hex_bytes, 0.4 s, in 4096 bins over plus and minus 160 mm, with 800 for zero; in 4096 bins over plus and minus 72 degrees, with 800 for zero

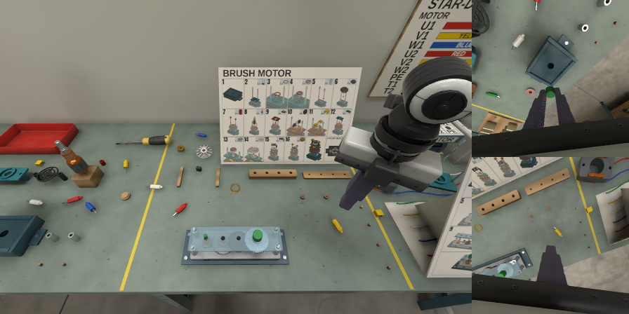R 236 384 217, -1 100 0, 87 1 -50, 0. L -605 426 179, -27 92 -26, 71 1 -71, 21. Base. Head 0 48. Camera 530, 0 74 67, 100 0 0

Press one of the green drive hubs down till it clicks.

9A39C07B8800800800FFFC0AB5262E800800800FEF800800800800800
